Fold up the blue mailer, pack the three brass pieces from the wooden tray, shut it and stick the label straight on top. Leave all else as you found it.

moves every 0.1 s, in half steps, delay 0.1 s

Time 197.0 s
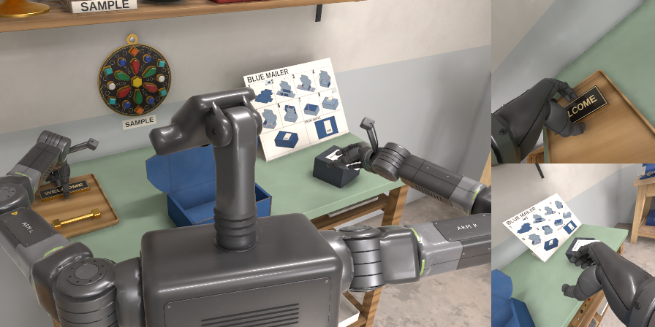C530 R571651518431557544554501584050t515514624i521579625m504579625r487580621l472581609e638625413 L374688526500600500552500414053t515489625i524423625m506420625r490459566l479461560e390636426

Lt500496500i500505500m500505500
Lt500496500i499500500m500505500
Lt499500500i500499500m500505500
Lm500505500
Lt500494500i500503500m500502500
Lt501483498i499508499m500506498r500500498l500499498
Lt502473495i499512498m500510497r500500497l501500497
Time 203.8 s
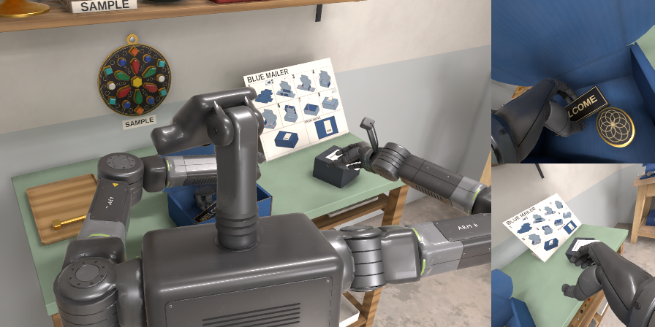C530 R571651518431557544554501584050t515514624i521579625m504579625r487580621l472581609e638625413 L486688505497600502583504444046t516486625i524425626m506425626r490457556l478458551e440631451

Lt500502500i500498500m500498500
Lt500502500i500498500m500498500
Lt500505500i500494500m500494500r500501502l500501501
Lr501503503l501502505
Lt499503500r500502506l500501503
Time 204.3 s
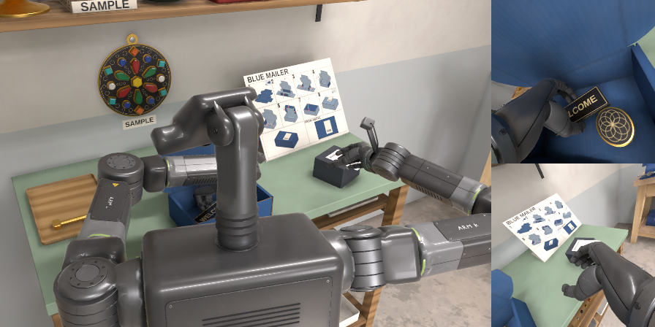C530 R571651518431557544554501584050t515514624i521579625m504579625r487580621l472581609e638625413 L486688505497600502583504444055t516490625i524420626m506420626r490458557l478459552e440631451

Lr500501504l501502503
L498490496l501502503
L498462496r500500505l501501504
L499434496t500497500i499502500m500502500
L503414492t500489500i499505500m500505499r500500501l500499501
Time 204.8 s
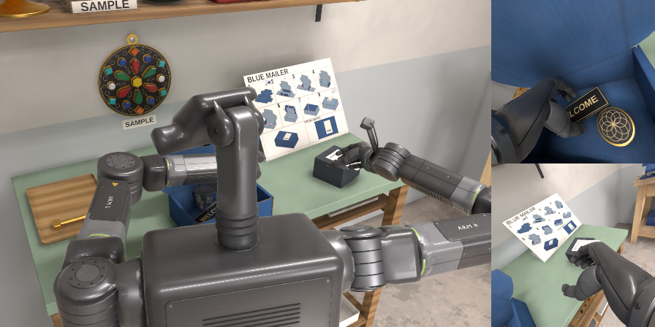C530 R571651518431557544554501584050t515514624i521579625m504579625r487580621l472581609e638625413 L486684505497600502583504444059t515492625i524418626m506418626r490460564l479461558e440628451

L508410483t500498500i499500500m500500499r500500501l500500501e503452496
L513404476498500498500t500501500i500498500m500498500e511430493
L515414474e513430490
L509442479498500498500t500501500e509454493
L504474487e506482497
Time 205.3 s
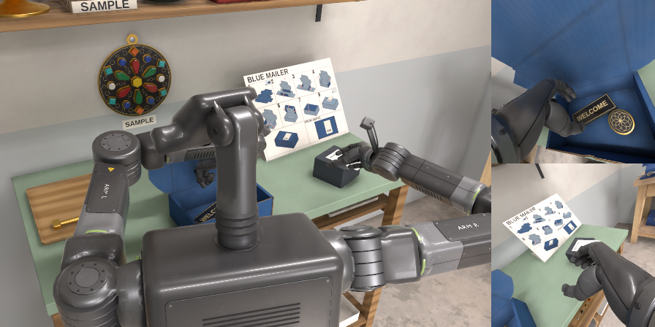C530 R571651518431557544554501584050t515514624i521579625m504579625r487580621l472581609e638625413 L489663500497600502583503444055t515488625i523418626m506418625r490460566l478461559e441614449

L499492496
hold
hold
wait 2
Lt500504500i499495501m499507497
Lt500512501i496487501m499526484
